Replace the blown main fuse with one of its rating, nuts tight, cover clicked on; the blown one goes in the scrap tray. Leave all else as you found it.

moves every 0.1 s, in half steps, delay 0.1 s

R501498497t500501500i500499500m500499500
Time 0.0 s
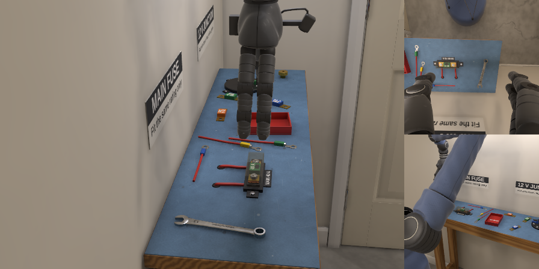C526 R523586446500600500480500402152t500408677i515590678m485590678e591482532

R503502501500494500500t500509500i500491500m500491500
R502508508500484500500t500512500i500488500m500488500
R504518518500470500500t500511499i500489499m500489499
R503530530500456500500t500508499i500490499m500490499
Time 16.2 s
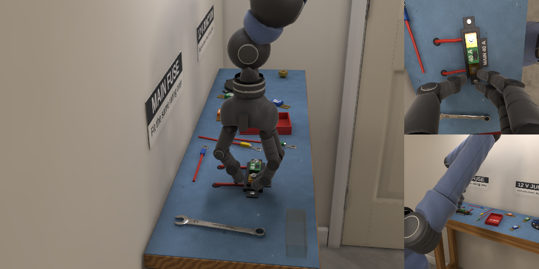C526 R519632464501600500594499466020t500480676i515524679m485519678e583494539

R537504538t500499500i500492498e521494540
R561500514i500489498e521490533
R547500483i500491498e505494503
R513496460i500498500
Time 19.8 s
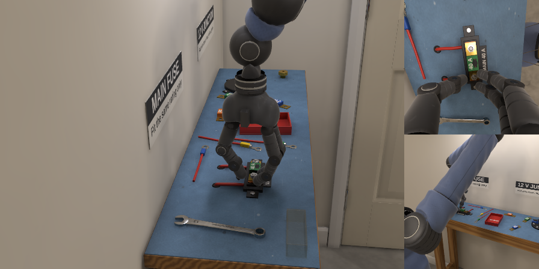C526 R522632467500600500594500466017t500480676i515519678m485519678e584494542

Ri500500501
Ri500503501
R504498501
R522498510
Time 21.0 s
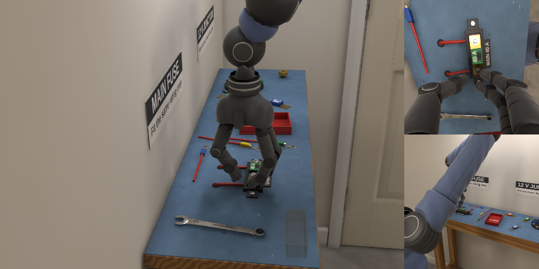C526 R518632466501600500594499466020t500481676i515529680m485519678e583494539

R563500514i500488498e522488531
R549500482i500491498e507494502
R513496460i500498499e487502473
R471500461t500508498i500501500e474512458
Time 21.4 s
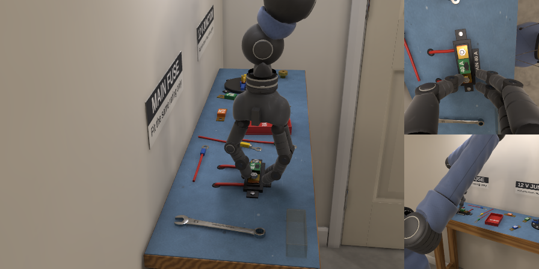C526 R526632467499600499594501466024t500471679i515517678m485519678e587492545

R444500482t500510497e473518467
R457500518t500504498i500502500e489514499
R492498542t500500499i500499500e507502529
R537504538t500499500i500492498e520496542
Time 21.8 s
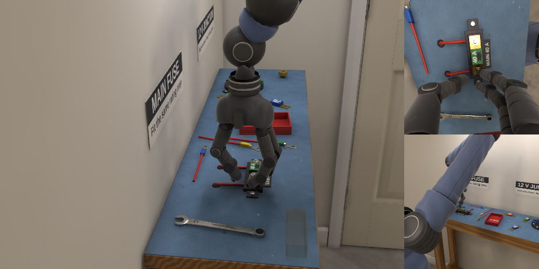C526 R518632466501600500594499466021t500481676i515529680m485519678e583494539

R563500514i500488498
R548500480t500499501i500491498
R511498457i500498499
R471502461t500507498i500501500
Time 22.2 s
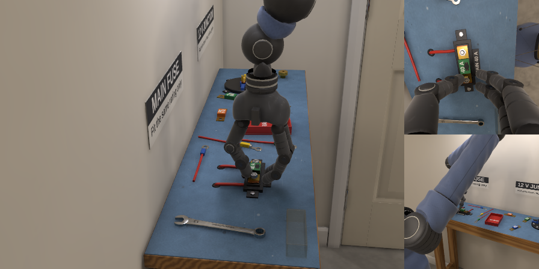C526 R526632467499600500594501466024t500471678i515517678m485519678e586492545

R444500482t500509498e475514468
R459498517e492508496
R494498542t500501500i500498500e509502529
R537502538t500499500i500491498e520498542
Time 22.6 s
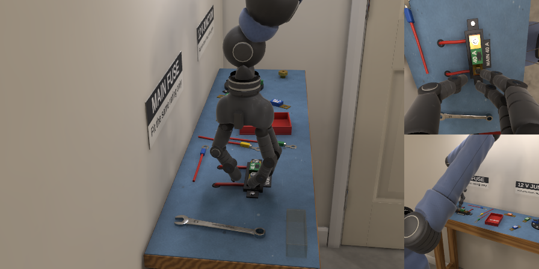C526 R518632466501600500594499466021t500480676i515529680m485519678e583494539

R561500514i500488498e520492536
R548500480i500491498e505494503
R513498456i500498500
R471500461t500507498i500501500
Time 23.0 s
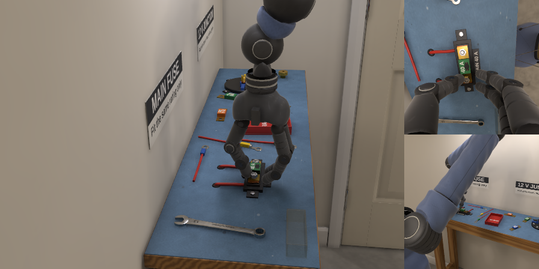C526 R526632467499600500594500466024t500471678i515517678m485519678e586492544

R445500484t500509498i500502501
R460500519i500502500
R494500542t500501500i500499500e509500529
R537504537t500499500i500492498e521492540
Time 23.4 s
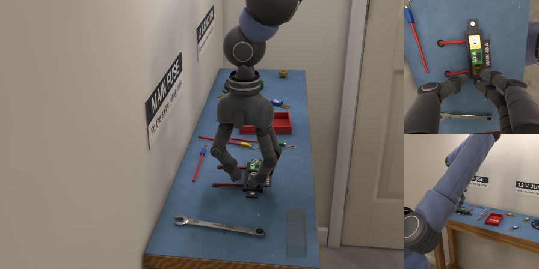C526 R519632466501600500594499466021t500480676i515529680m485519678e583494539

R561500514i500489497
R549500482i500491498
R512498458i500498500
R471500461t500507498i500501500
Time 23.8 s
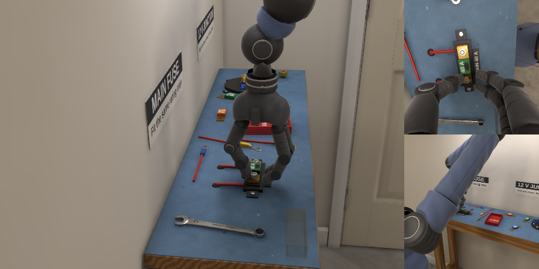C526 R526632467499600500594500466024t500471678i515517677m485519678e586492545

R444500482t500509498i500502501e476514466
R459498517
R494498542t500501500
R537504538t500499500i500492498
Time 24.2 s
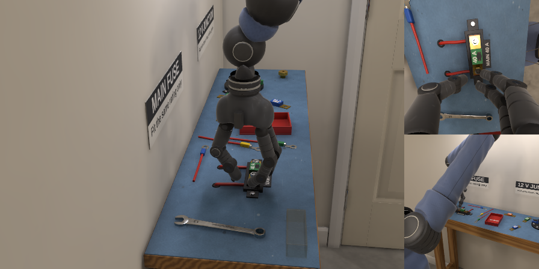C526 R519632466501600500594499466021t500480676i515529680m485519678e583494539

R561502514i500488497
R548500480i500491497e506492500
R513498456i500498499
R471500461i500501500
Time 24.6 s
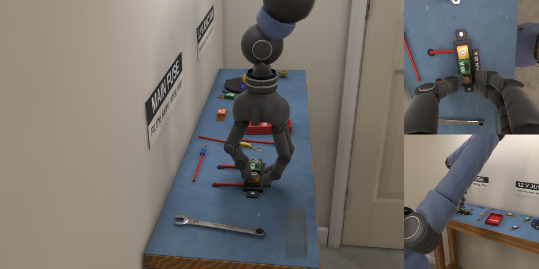C526 R526632467499600500594500466024t500472678i515517677m485519678e586492544

R445500484t500509498i500502501
R460498519i500502501
R494498542t500501500e508500527
R537504537t500499500i500492498e520492538
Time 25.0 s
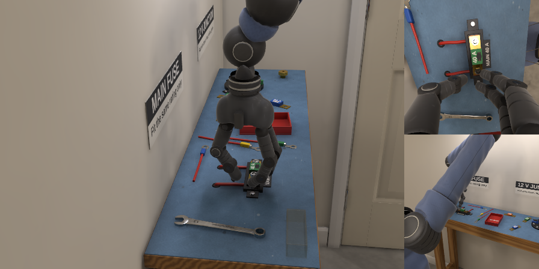C526 R519632466501600500594499466021t500480676i515529680m485519678e583494539

R563500514i500488498
R548500480i500491498
R511498457t500501500i500498500
R471500461t500508498i500501500
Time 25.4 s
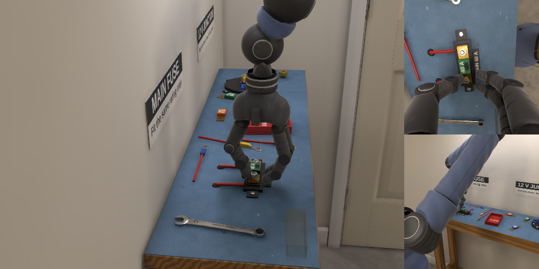C526 R526632467499600500594500466024t500471678i515517678m485519678e586492544

R445500484t500509498e477514467
R459498517
R491498538t500500501i500498500
R519504526t500499500i500491498
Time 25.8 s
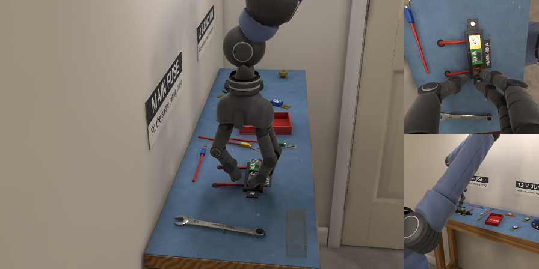C526 R518632466501600500594499466021t500481676i515529680m485519678e583493539

R529502497i500488497
R522500485t500499500i500490498
Ri500494499
Ri500500501
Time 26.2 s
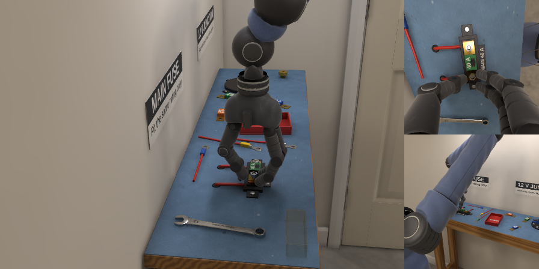C526 R522632467500600500594500466017t500479676i515518677m485519678e585493542

Ri500503501
R504498501
R522498510
R536498516
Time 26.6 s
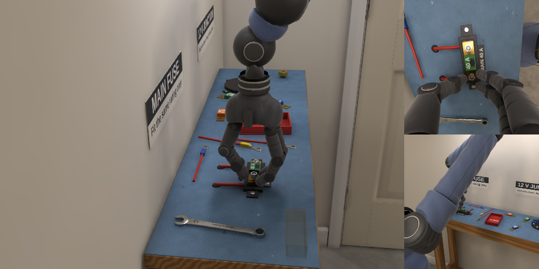C526 R523632467500600500594500466017t500479677i515519678m485519678e585493542

R527496492e503496501
R503498463t500506499e487502471
R467500462t500510498e475512460
R442502483t500511497e473520469
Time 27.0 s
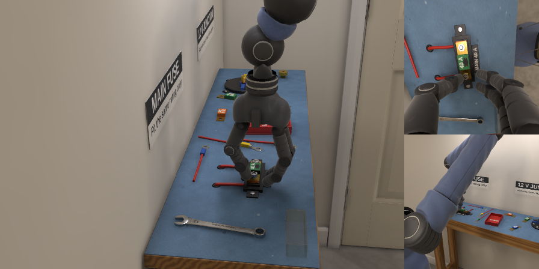C526 R525632465500600500594500466023t500474678i515519678m485519678e586492542

R457500518t500505498e489514499
R494498542t500499500e510504531
R537504538i500492498e518498543
R561502514i500489497e520492536
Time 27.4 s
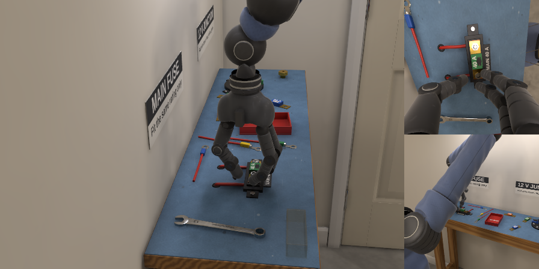C526 R520632469501600500594499466020t500481676i515526680m485519678e584493541

R548500480i500491497e505494503
R511498457i500498500
R471500461t500508498i500501501
R444500482t500510497
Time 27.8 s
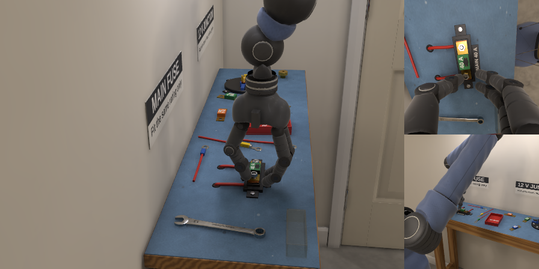C526 R525632465500600500594500466022t500474678i515518677m485519678e586492542

R459500517t500504499
R494498542t500500499e508500527
R537504538t500498500i500492498e521492540
R561500514i500489497e521490533
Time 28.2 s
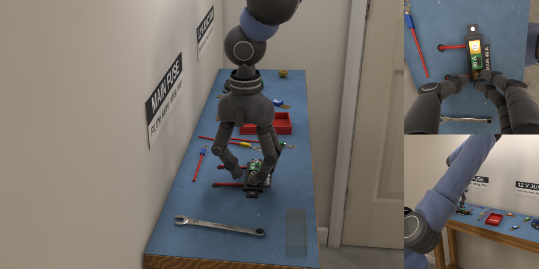C526 R520632469501600500594499466020t500480676i515526680m485519678e584494541

R546500481t500499501i500491498e505496503
R511498457i500498499
R471500461t500507498i500501500
R444500482t500509498
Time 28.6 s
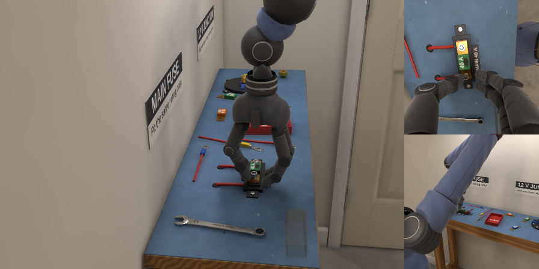C526 R525632465500600500594500466022t500474678i515517677m485519678e586492542

R460500506i500502501
R492498521t500501500
R519502519t500499500i500493499e510496520
R528500510i500490498
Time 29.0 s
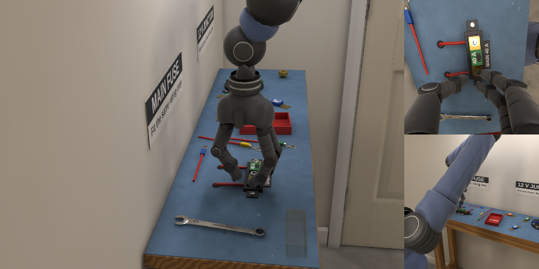C526 R519632466501600500594499466020t500480676i515527680m485519678e583494540

R521494500i500491498
R511490494i500496499
Ri500501500
hold
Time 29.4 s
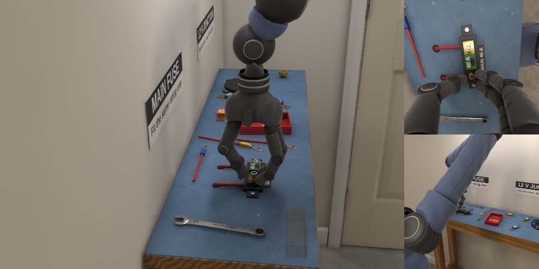C526 R522631467500600500594500466016t500479676i515517678m485519678e585492542

hold
R521502512
R537506518
R527504493
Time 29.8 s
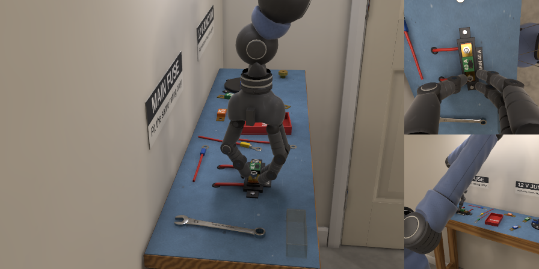C526 R525632469500600500594500466019t500477677i515519678m485519678e586492543

R503500463
R469502462t500508498e475512460
R444500482t500510498e476514466
R457498518
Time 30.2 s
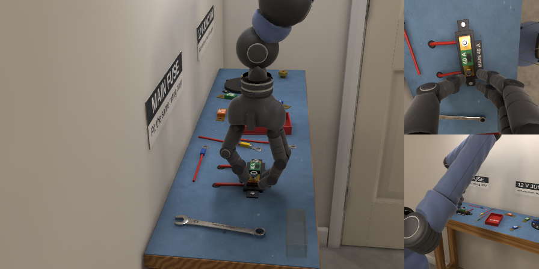C526 R522632464500600500594500466019t500478677i515519678m485519678e584493540

R494498542t500501500
R537502537t500498500i500492498
R561500514i500489498
R546500481i500491498e504492501
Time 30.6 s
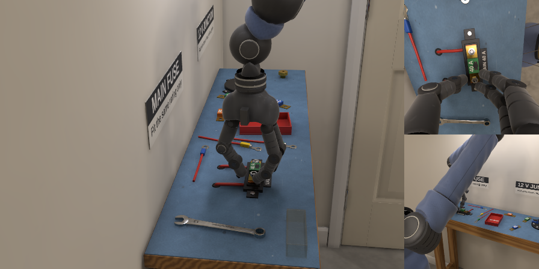C526 R523632469500600499594500466018t500480676i515522678m485518678e585493543

R511498457i500498500e488500468
R471500461t500507499i500501500e477512459
R444500482t500509498e475518468
R459498509
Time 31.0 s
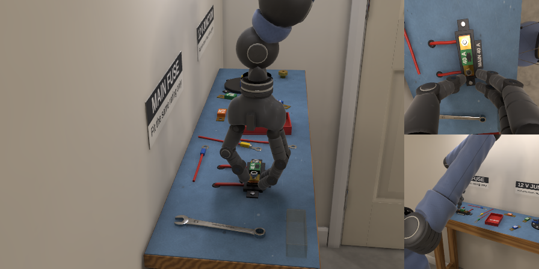C526 R522632464500600500594500466018t500478677i515518678m485519678e585493540

R492500521t500501500i500499500
R519502519t500499500i500493499
R528500510i500491498
R521494500i500491498
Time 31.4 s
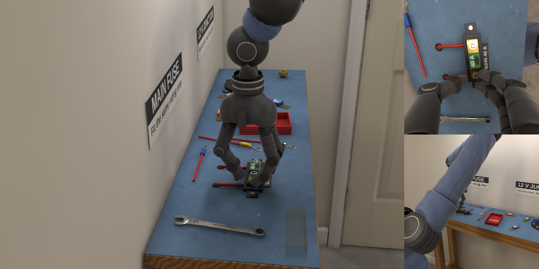C526 R521632467500600500594499466019t500480676i515523679m485519678e584493541

R511490494i500496499
Ri500501500
R501496496
hold
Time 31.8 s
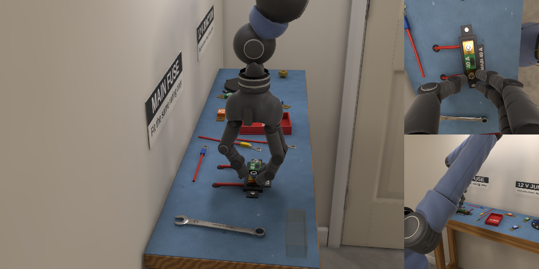C526 R523631467500600500594500466017t500479676i515518678m485519678e585492542

hold
R502490499
R503482501500498500500
R505478509500492500500
